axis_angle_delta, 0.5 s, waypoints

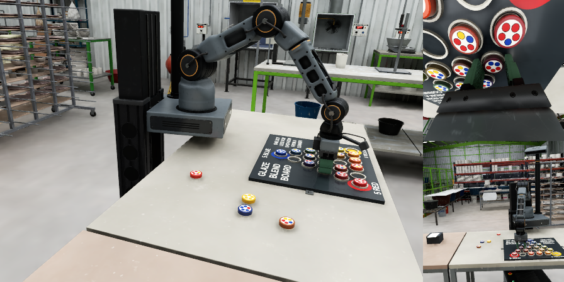R 528 -190 32, 0 1 -100, -16 -99 -1, 43. Base. Camera 295 -1199 464, -13 93 -35, 99 16 4

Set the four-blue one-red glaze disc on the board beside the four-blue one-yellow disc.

position: -4.0 -4.6 2.7; rotation: -0.38 0.47 -0.80 0.3; gripper: 4.7
base: 0.0 0.0 0.0
